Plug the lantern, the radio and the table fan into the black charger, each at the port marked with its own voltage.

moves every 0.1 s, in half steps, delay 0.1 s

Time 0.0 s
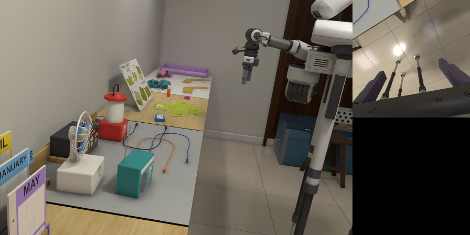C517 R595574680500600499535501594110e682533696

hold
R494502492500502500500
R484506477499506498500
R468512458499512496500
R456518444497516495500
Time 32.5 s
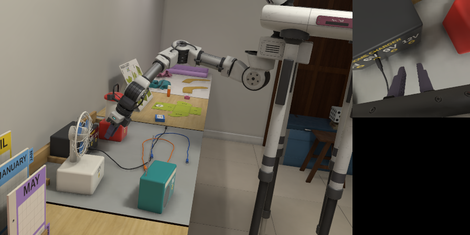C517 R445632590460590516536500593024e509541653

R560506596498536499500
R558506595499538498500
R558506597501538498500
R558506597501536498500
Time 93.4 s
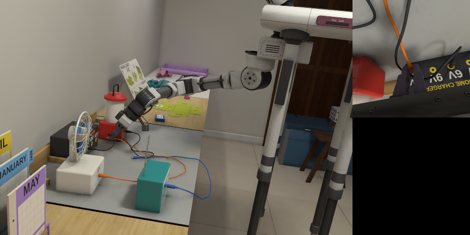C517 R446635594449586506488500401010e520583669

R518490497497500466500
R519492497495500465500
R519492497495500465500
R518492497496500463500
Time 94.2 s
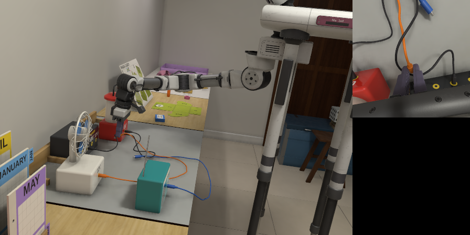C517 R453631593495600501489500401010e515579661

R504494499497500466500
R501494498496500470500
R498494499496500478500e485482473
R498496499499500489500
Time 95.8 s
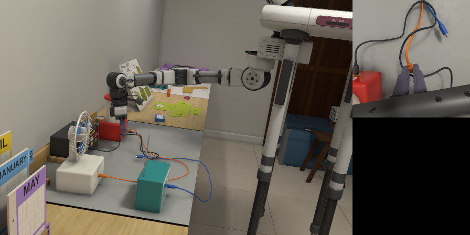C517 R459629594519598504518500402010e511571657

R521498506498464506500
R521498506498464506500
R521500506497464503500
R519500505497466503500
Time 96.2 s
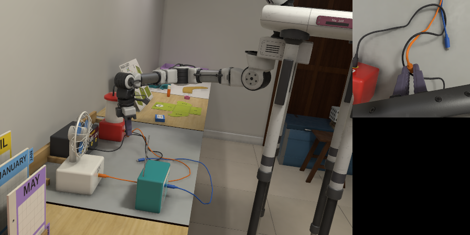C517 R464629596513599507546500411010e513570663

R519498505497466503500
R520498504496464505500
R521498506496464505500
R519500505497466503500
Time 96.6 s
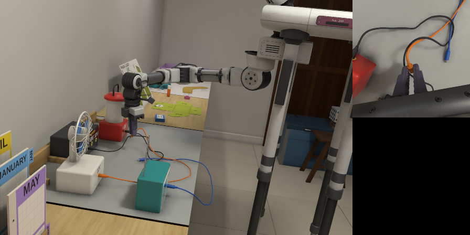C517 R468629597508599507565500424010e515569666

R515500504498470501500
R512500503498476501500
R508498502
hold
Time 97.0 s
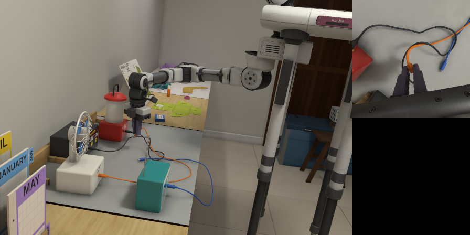C517 R472629598504600506581500441010e518569670

R500500500500500500500
hold
R500500500498500501500
R500500500492500506500
R501498502484500512500
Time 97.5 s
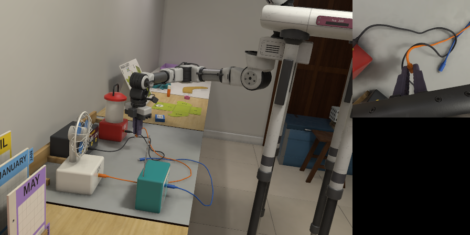C517 R472629598504600505581500441010e518569671

R503498505477500516500
R503500505471500521500e555542555
R503502503469500522500
R501502502468500524500
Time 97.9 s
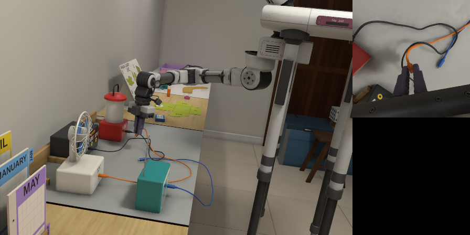C517 R472628598492599490581500441010e526574680

R499502502468502524500
R498502501469506522500
R494504500471512521500
R488506499475518522500
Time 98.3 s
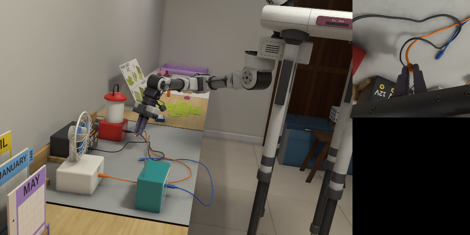C517 R472628599475591468579500439010e540585689

R484506498478524521500
R482504499480528519500
R480504496484530518500
R476504495487532517500
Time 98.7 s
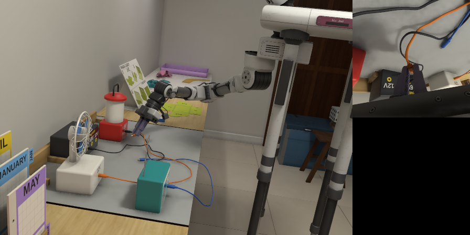C517 R469629598456580459568500427010e552597691

R473504494493536510500
R471502494496538505500e486542461
R469502493499540502500
R469504493500540500500
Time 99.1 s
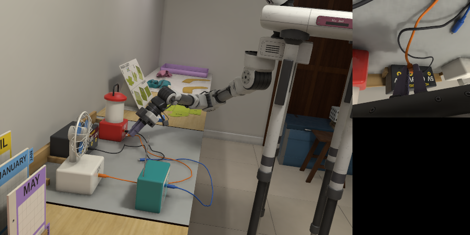C517 R463630597440573467547500412010e553606685

R467504493502540501500
R465506492502540501500
R463508492501540498500
R460510493501538496500e444490455
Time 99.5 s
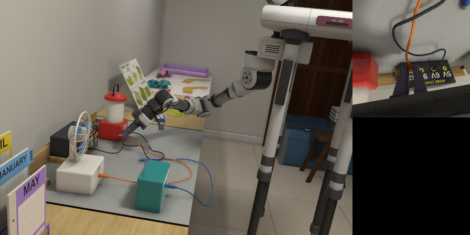C517 R456631595434574487520500402010e545611675

R460512493500534494500e439468466
R462510494500530494500e441458473
R464512496500520494500e449456481
R469512498500512494500e460458489
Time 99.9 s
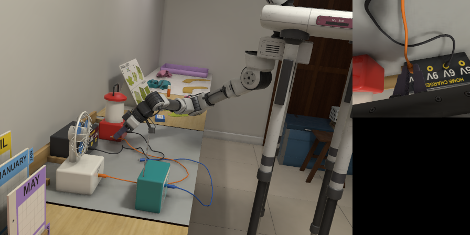C517 R448633594436577504494500400010e533606667

R482508499499506496500e477474493
hold
hold
hold
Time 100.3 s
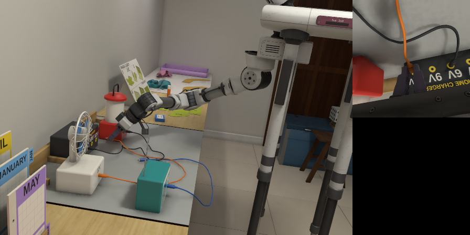C517 R444635594439579507488500401010e527601665

hold
R489506501
R479512502
R470516504
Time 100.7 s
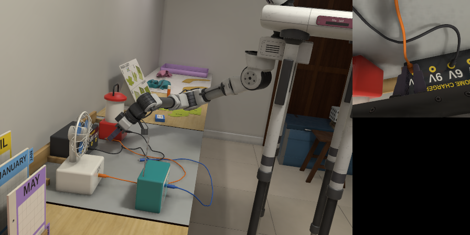C517 R442637594439579507488500401010e527601665

R466516503
R472510503
R481504501
R485502502
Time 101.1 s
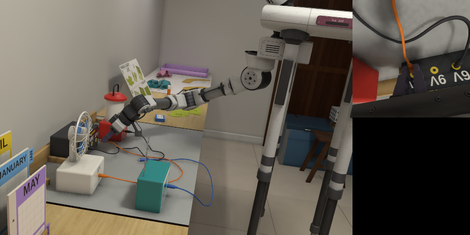C517 R436639594439579507488500401010e525600663

R485500500
R487500503
R487500503
R487500501
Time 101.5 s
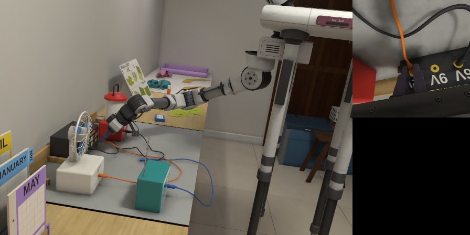C517 R433639595439579507489500401010e524599662

R485500502
R485502502
R485502502
R485502502
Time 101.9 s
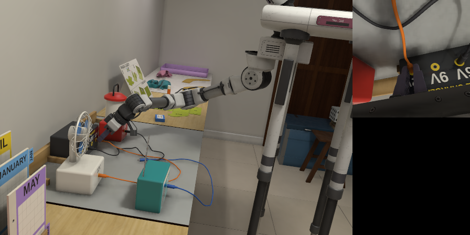C517 R431639595439579507488500401010e523599661

R487502501
hold
R487502503
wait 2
R494500500
R502500501
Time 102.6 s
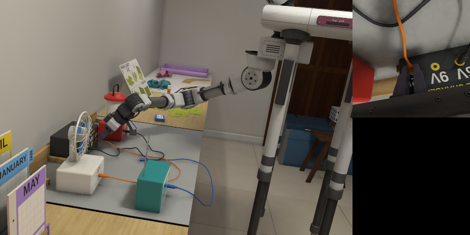C517 R431639595440580507488500401010e523598661

R502500499
hold
hold
R502500499500500500514
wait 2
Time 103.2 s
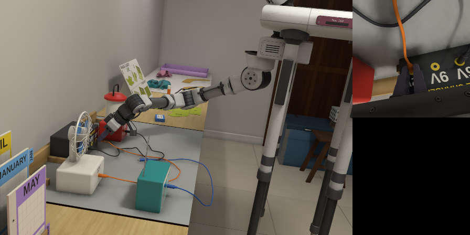C517 R431639595438578507488500401010e523599661

hold
hold
hold
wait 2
R506482500
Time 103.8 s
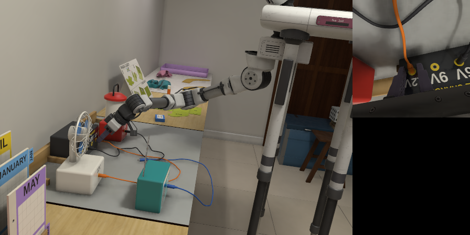C517 R432639595439579507488500401024e524599661

R517466499500498500500
R540460492500494500500
R561466484500488500500
R582484473500480500500
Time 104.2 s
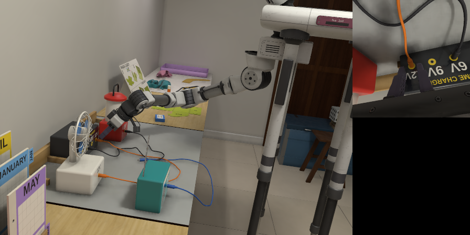C517 R436633594438578506490500400024e524598663

R599504468501474498500
R607514466501472498500
R608514464501470498500
R608514464500470500500
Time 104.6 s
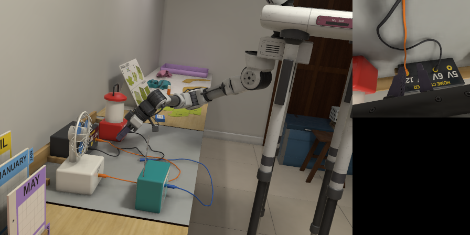C517 R456632588438579495507500400024e531601670

R606516463500472500500e532510528
R597520467501474498500
R583522471501476498500
R564520479501482498500
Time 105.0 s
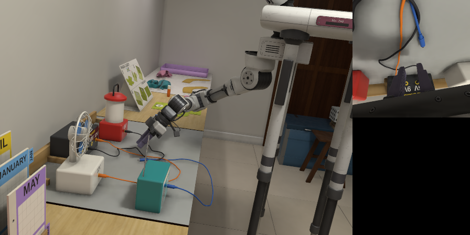C517 R478635581440578483528500404024e538604676

R544516485501488498500
R523510494
R507504498
hold
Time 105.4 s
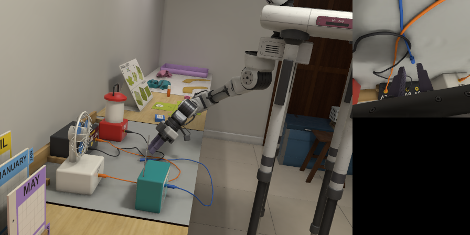C517 R488638578443579478537500407024e542605678

hold
hold
R496504499
R494508498
R493510496
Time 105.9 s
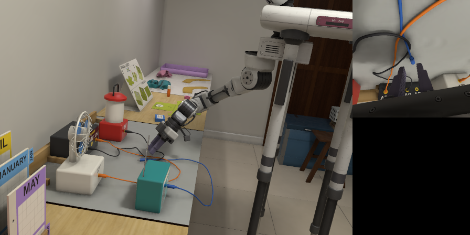C517 R488639577443579478537500407024e541605678

R493508496500502500500
R495508495
R495508495
R493510496
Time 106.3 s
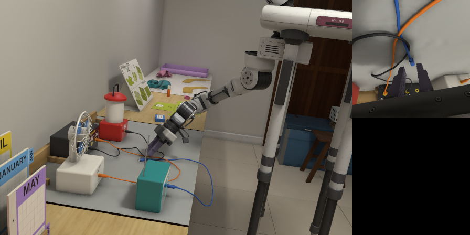C517 R486640576443579478536500407024e541606676

R493510496500502500500
R493508496
R495508496
R493508496
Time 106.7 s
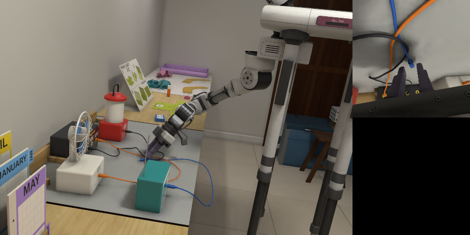C517 R485642575443579479535500406024e540607675

R493508496500502500500
R490506497
R490506497
R492506498
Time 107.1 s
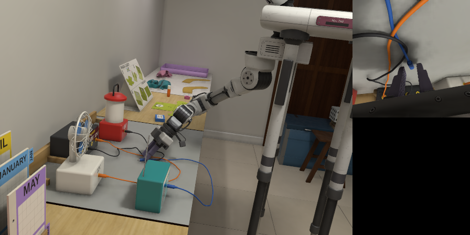C517 R483644575442579479534500406024e540608674

R496508499
R498508499
R500510500
R500510500
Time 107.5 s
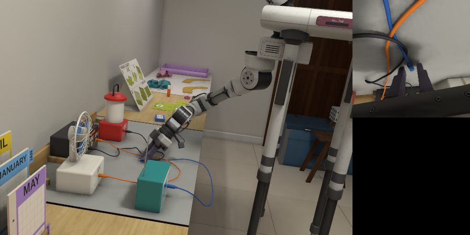C517 R482646574442579479534500406024e540608673

R500510500
R500508500
R500500500
hold
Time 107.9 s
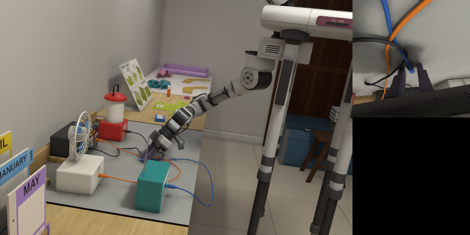C517 R482647574442579479534500406024e540609673

hold
hold
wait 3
R502502501499498502476
hold
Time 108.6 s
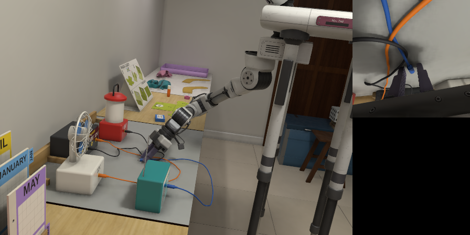C517 R482647574442579479534500406024e540609673

hold
hold
hold
hold
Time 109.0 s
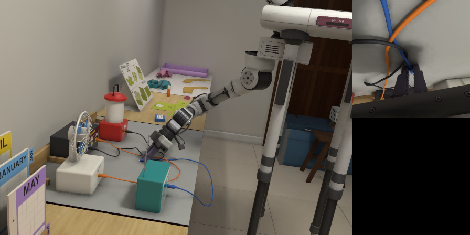C517 R483647574442578478535500406011e541609674

hold
hold
R498488499
R496472501
R487452503500506500500
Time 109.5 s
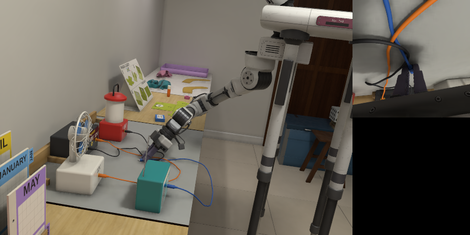C517 R482646574442578478535500406010e540608674

R470444504498512499500
R435452509500522500500
R406470517500530500500
R391486519500536500500
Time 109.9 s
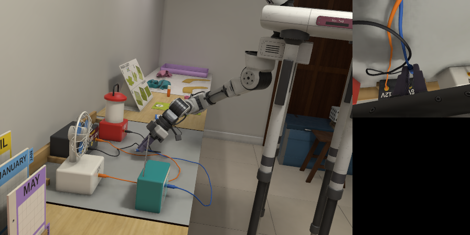C517 R475636576440579484527500404010e535606671

R391494519499536502500
R400498517499534502500e456476458
R414502517499530502500e454456470
R434502513499522502500e462458479
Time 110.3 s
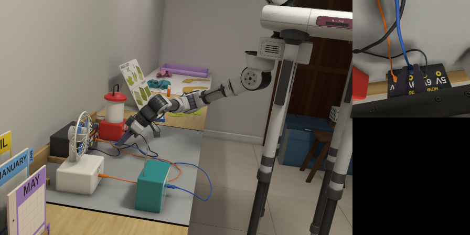C517 R453634579439579499501500400010e526603661

R454502508499514502500e473468484
R476502504499508502500e486482492
hold
hold
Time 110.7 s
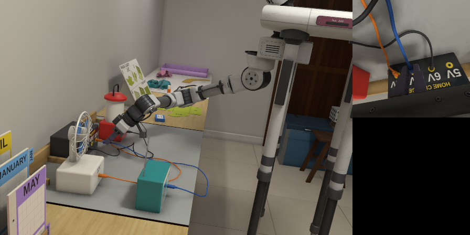C517 R442635581439579506489500401010e520596657

hold
hold
R491506502
R482512503
R474516505
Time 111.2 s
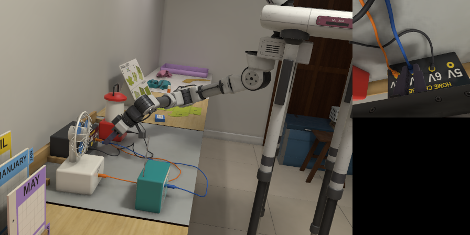C517 R441636582438578507489500401010e519596657

R472516504
R476510504
R483504501
R487500503
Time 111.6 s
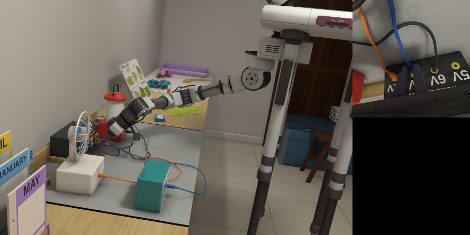C517 R436639582438578507489500401010e519596656

R487500503
R487500501
R487500501
R487500501
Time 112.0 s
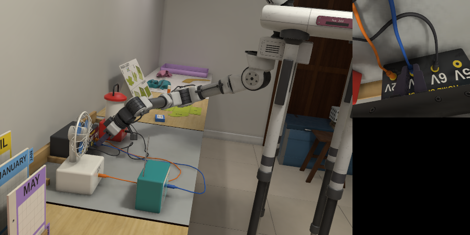C517 R433639583438578507489500401010e518595655

R487500501
R487500503
R487500503500500500500
R486500504
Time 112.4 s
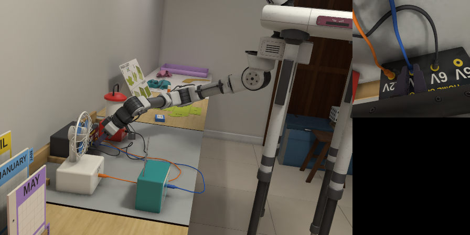C517 R432639583439579506489500401010e517594654

R487500503
R489500503
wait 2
R498500501
R504500501
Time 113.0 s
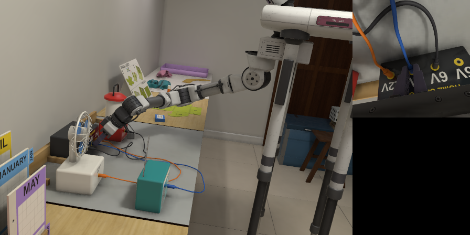C517 R431639583440579506489500401010e517594653

hold
R504498501
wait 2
R500500500500500500500
hold
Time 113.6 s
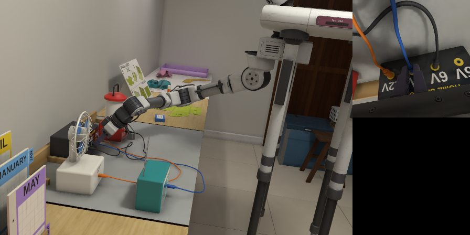C517 R431639583438579506489499401010e517594654

hold
hold
R502500501500500500514
R504498501
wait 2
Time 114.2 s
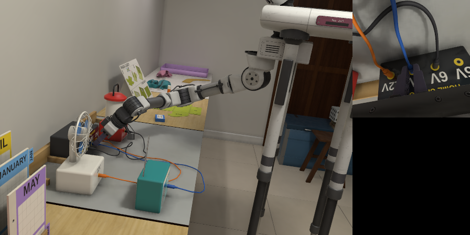C517 R431639583438578506490499401010e517594654

hold
R502502501
hold
hold
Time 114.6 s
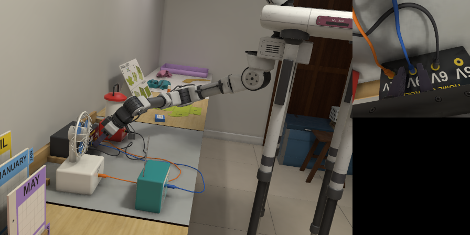C517 R431639583438579506489499401024e517594654

hold
R507482498500500500514
R515464498
R521440498
R528424497
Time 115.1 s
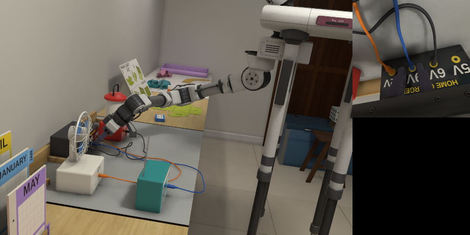C517 R433635583438579506489499401024e517593655

R533410495
R535404495
R532408497
R530420498
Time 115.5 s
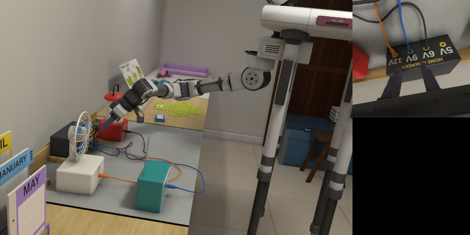C517 R440617582438578506490499401038e516587658

R522440496
R516458496e492466506
R507478498e494472507
hold
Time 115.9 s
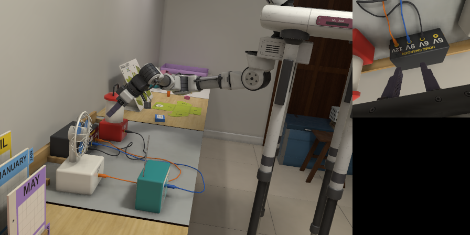C517 R445604581438578506490500401038e514580658

hold
hold
hold
hold
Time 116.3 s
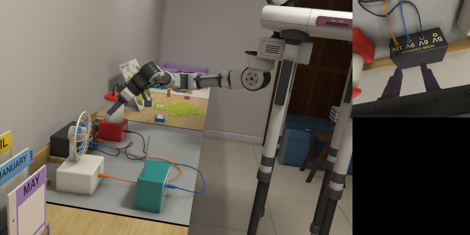C517 R445603581438579506490500401038e513578659

hold
hold
hold
hold
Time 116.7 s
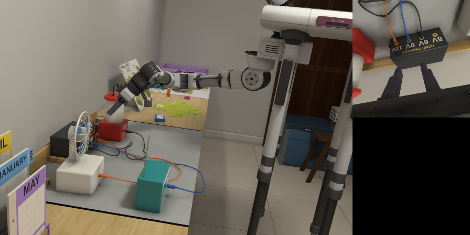C517 R445603581438579506490500401038e513578659

hold
hold
hold
hold
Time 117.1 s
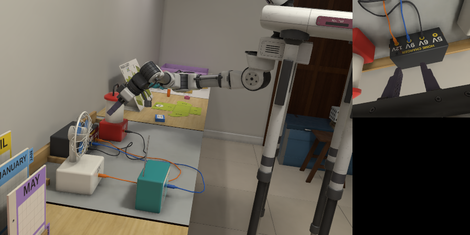C517 R445603581438579506490500401038e513578659

done
